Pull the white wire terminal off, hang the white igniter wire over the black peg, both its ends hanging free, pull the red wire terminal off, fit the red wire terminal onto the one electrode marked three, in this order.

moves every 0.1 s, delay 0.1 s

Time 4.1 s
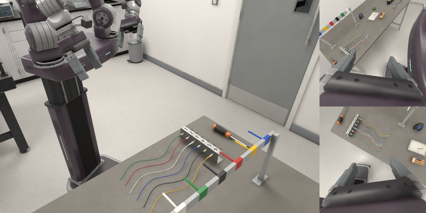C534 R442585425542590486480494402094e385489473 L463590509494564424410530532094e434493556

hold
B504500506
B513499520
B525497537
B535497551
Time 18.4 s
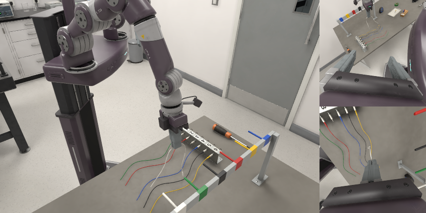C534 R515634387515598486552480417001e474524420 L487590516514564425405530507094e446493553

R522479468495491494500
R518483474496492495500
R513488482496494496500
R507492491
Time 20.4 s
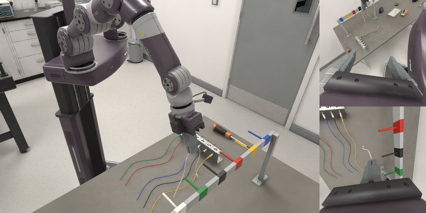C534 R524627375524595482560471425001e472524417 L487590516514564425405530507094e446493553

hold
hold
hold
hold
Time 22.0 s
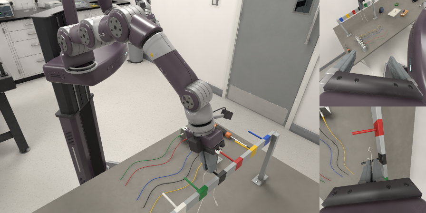C534 R535630360524596483560471425008e477541410 L487590516514564425405530507094e446493553

hold
hold
hold
hold
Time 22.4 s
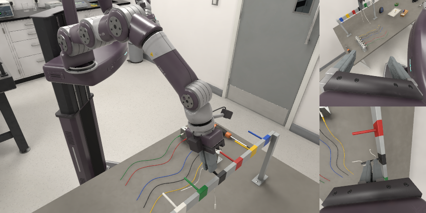C534 R535630360524595482560471425008e477541410 L487590516514564425405530508094e446493553

hold
hold
hold
hold
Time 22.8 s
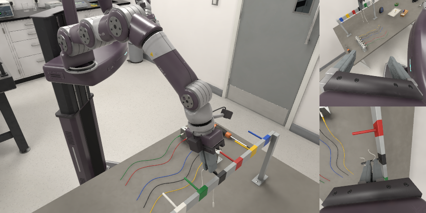C534 R535630360524595482560471425008e477541410 L487590516514564425405530508094e446493553

hold
hold
hold
hold
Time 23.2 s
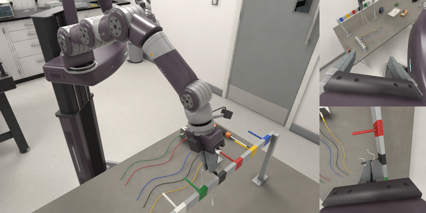C534 R535630360524595482560471425008e477541410 L487590516514564425405530508094e446493553

hold
hold
hold
hold
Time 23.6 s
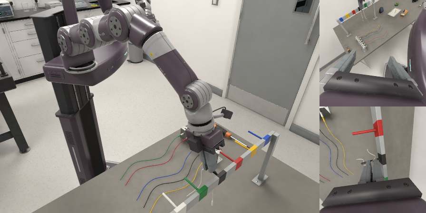C534 R535630360524595482560471425008e477541410 L487590516514564425405530508094e446493553

hold
hold
hold
hold
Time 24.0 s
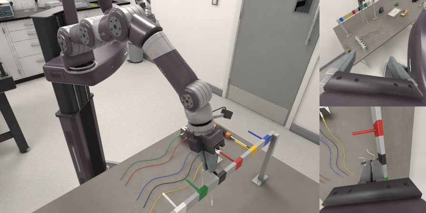C534 R535630360524595482560471425008e477541410 L487590516514564425405530507094e446493553

hold
hold
hold
hold
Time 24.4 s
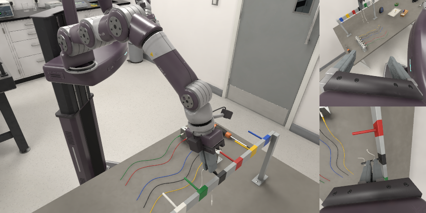C534 R535630360524595482560471425008e477541410 L487590516514564425405530508094e446493553

hold
hold
hold
R498489505499500499500
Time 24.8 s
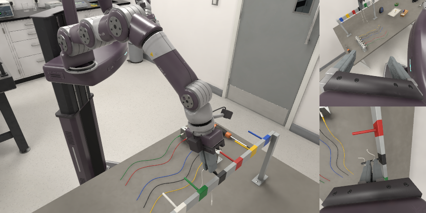C534 R535630360524595482560471425008e477541410 L487590516514564425405530508094e446493553

R497481510498500497503
R495483522494499492500
R492491534491499488505
R491496531493499490500
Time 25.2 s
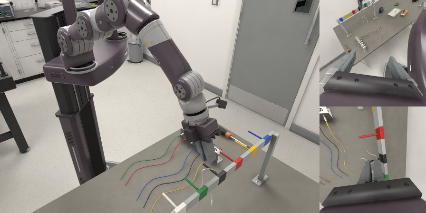C534 R534625369535590475556459429013e474527416 L487590515514564425405530508094e446493553

R493499521496500494500
R496501515498500496500
R498500513498500497500
R497499512497500497500e493500511 Le500499500
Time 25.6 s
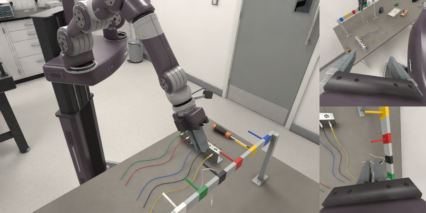C534 R532625376541586470553451431013e473523420 L487590516514564425405530508094e446493553

R494500514497500497500e487506515 Le500499500
R492501517498499497500e483510519 Le500499500
R490506529498499497500e481514525 Le501499500
R488513542498500497500e479517533 Le501499500
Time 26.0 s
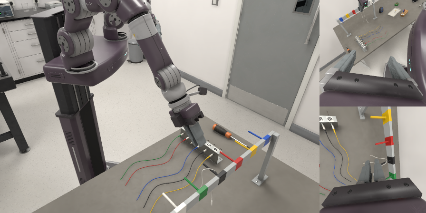C534 R530626384546582467551445434013e466527429 L486590516514564425405530508094e446492553

R487519550
R487522552
R488523552500499501500
R488523551
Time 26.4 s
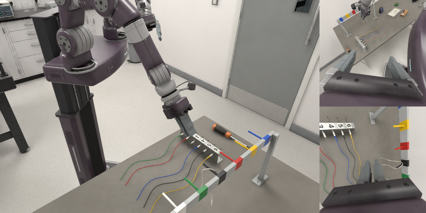C534 R525634405547581466550443435013e461532442 L487590516514564425405530508094e447492553

R488523551501500502500
R489522551
R489522551500499501500
R489522551500499501500
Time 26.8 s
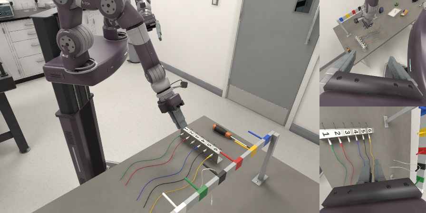C534 R521644427546582466551444435013e463536453 L487590516514564425405530508094e447492553

R490524549e514513526
R493527544 Le500500500
R499533530501499501500
R505539514
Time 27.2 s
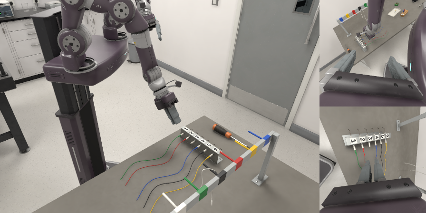C534 R518656445545583466552445435013e469544463 L486590516514564425405530507094e446492553

R509536502
R508529496
R505517495
hold
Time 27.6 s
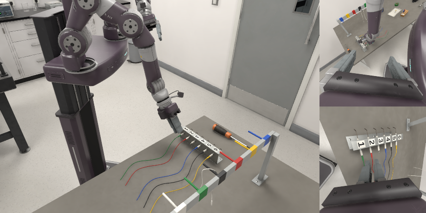C534 R522669444544583466553446435013e473556463 L487590516514564425405530507094e446492553

hold
hold
hold
hold
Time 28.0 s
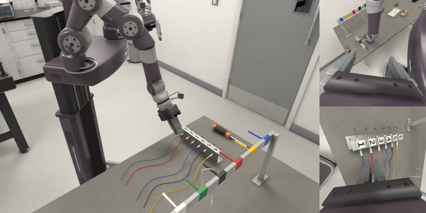C534 R522669444545583467553446435013e473556463 L487590516514564425405530507094e447492553

R500500499
R500500499
hold
hold
R502506498
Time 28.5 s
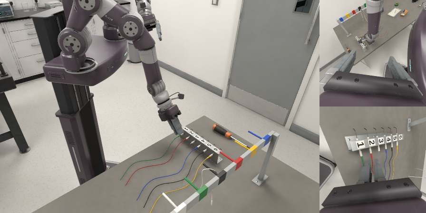C534 R522669444545583467553446435013e473556463 L487590516514564425405530507094e447492553

R505513495
R506515494500501500500
R506513495
R505512496
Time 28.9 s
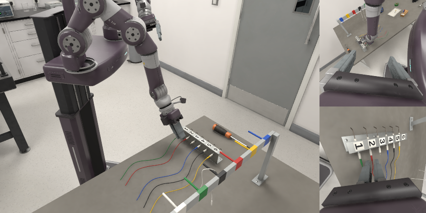C534 R525675442544583466552446434013e476562461 L487590516514564425405530507094e446492553

R504510496
R503509496
R504507497
R503504498
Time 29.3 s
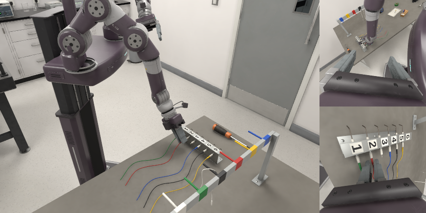C534 R527679440544583466552446434013e477567460 L487590516514564425405530507094e447492553

hold
hold
R499498500500500500487
hold
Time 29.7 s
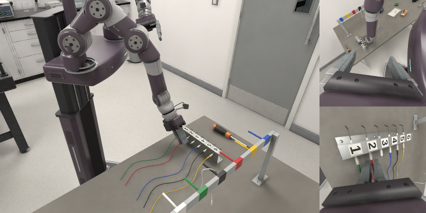C534 R527680440544583466552446434004e477567460 L487590516514564425405530507094e447492553

R499499500
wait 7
R496499498
R493499496
R490499494
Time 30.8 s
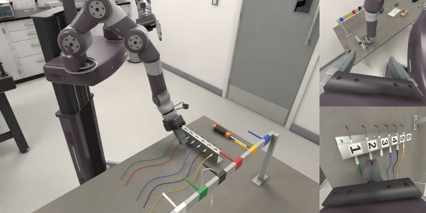C534 R527680440544583467552446434004e477567459 L487590516514564425405530507094e447492553

R490499492
R497499490
R505499488
R509500486
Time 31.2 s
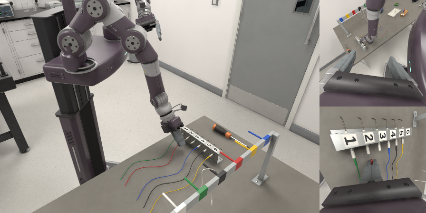C534 R526680435544583466552446434004e476567457 L486590516514564425405530507094e447492553

R510500487
R509499492
R506499496
hold
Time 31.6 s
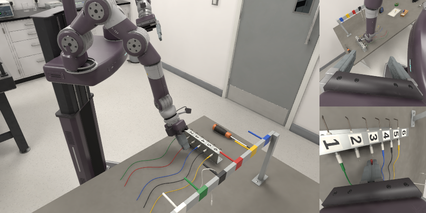C534 R530680431544583466552446434004e478568454 L487590516514564425405530507094e447492553

R500499500
hold
hold
R501499500
R502499501
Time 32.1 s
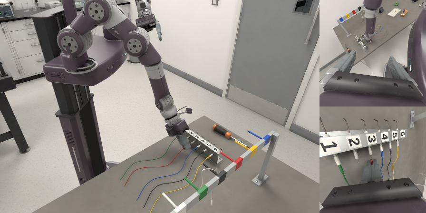C534 R530680431544583466552446434004e478568454 L487590516514564425405530507094e447492553

R502499502
R501499502
R501499502
R502499502
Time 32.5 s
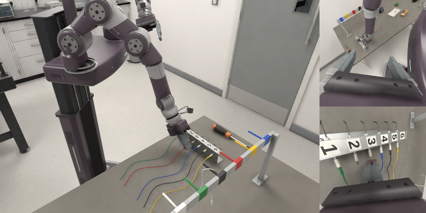C534 R531680432544583466552446434004e479569454 L487590516514564425405530507094e447492553

R502499502
hold
hold
R502499502
R503499503
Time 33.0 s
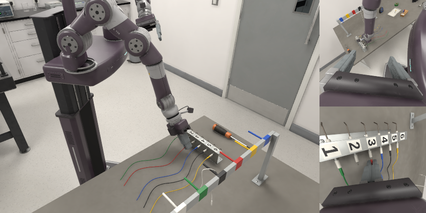C534 R532680432544583466552446434004e479569455 L486590516514564425405530508094e447492553

R504499504
R505499504
R506499505
R506499505
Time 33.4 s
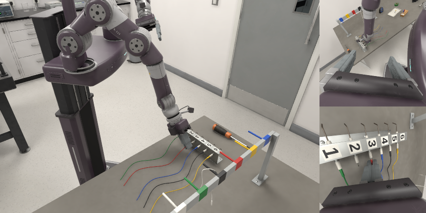C534 R532680433544583466552446434004e480569455 L486590515514564425405530508094e447492553

hold
hold
R502499502
R501499501
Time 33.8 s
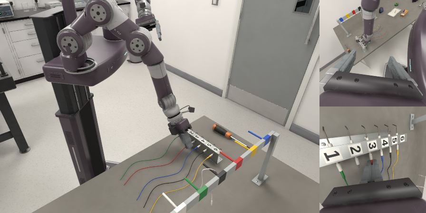C534 R533680433544583466552446434004e480569456 L486590516514564425405530508094e447492553

R500499500
R498499499
hold
hold
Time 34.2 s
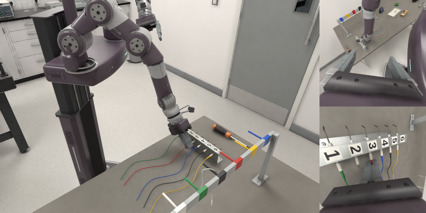C534 R533680433544583466552446434004e480569455 L487590516514564425405530507094e447492554

hold
hold
R499499500
R499499500500500500510
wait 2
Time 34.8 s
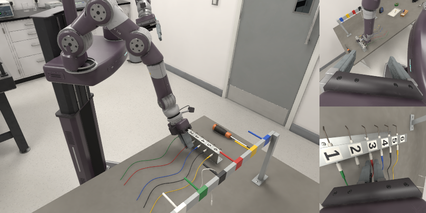C534 R533680433544583466552446434014e480569455 L487590516514564425405530507094e447492553

hold
R499498501
R495492504
R491484507500500499505
R488475509
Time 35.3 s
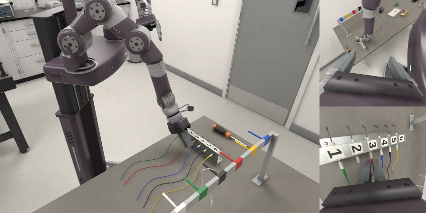C534 R531676435545583466552446434019e478565456 L487590516514564425405530508094e447492553

R485469510500500500514
R484461512
R483457513500500501507
R485463511
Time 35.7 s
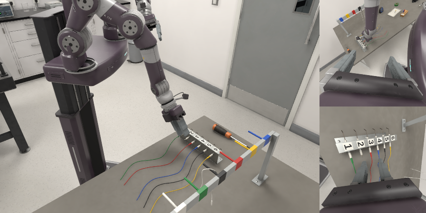C534 R524661440545583467552446434040e472549460 L487590516514564425405530508094e447492554

R490474507
R495487503
hold
hold
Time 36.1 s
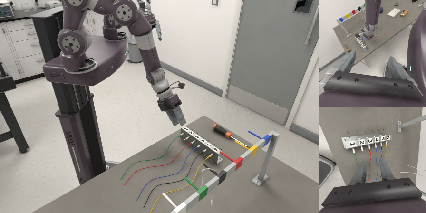C534 R521654442544583467552446434040e470542461 L486590516514564425405530507094e447492553

hold
R499499500
hold
hold
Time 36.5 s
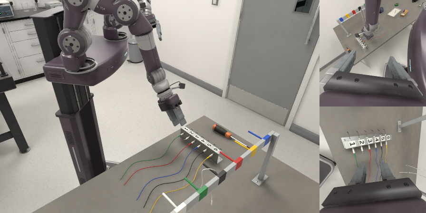C534 R522654442544583467552446434040e470542461 L487590516514564425405530507094e447492553

hold
hold
hold
hold
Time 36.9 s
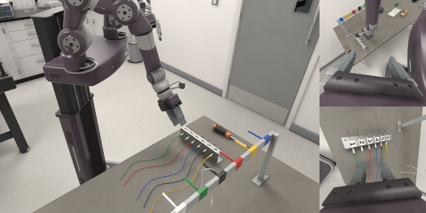C534 R522654442544583467552446434040e470542461 L487590516514564425405530507094e447492553

hold
hold
hold
hold
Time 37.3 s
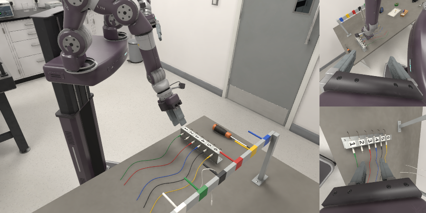C534 R522654442544583467552446434040e470542461 L487590516514564425405530507094e447492553

done
